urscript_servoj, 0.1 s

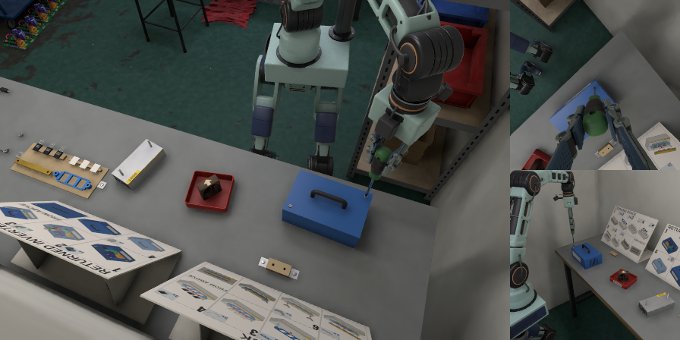R joints -20 27 7 74 -3 79 65, 528 224 247, 0 1 -100, 63 77 1, 30. Torso joints 280. Base. Camera 976 63 875, -52 -14 -84, -18 98 -5
servoj([-0.3445, 0.4784, 0.1148, 1.2843, -0.0479, 1.3768, 1.1429])
rq_move(199)
set_torso([0.280])
set_base([0.000, 0.000, 0.0000])

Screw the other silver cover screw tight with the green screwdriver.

servoj([-0.3871, 0.4738, 0.0507, 1.2964, -0.0184, 1.3675, 1.6183])
rq_move(255)
set_base([0.000, 0.000, 0.0002])
